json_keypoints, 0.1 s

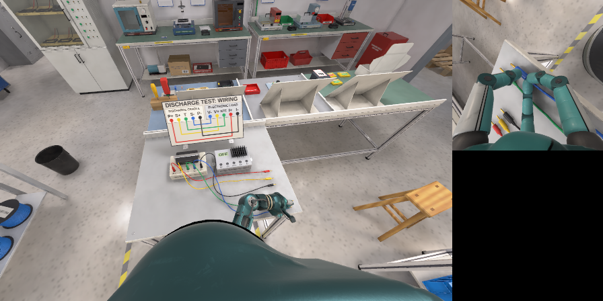R 273 -342 15, -5 -54 -84, 8 84 -54, 7, tips 0 -21 152, 7 4 149, -6 4 149. Base. Camera 102 -19 791, 59 -15 -79, -25 -97 0
{"arm": {"points": [279.5, -277.2, 115.4, 272.4, -353.6, 22.1, 274.4, -330.7, 7.3], "thumb": [0.0, -20.9, 152.5], "index": [6.6, 3.8, 149.2], "middle": [-6.4, 3.7, 148.6]}, "base": [0.0, 0.0, 0.000]}

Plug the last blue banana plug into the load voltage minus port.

{"arm": {"points": [279.5, -277.2, 121.8, 272.6, -350.5, 26.6, 274.2, -333.8, 15.7], "thumb": [0.0, -21.3, 152.6], "index": [-0.2, -0.3, 145.0], "middle": [2.3, -1.2, 143.2]}}
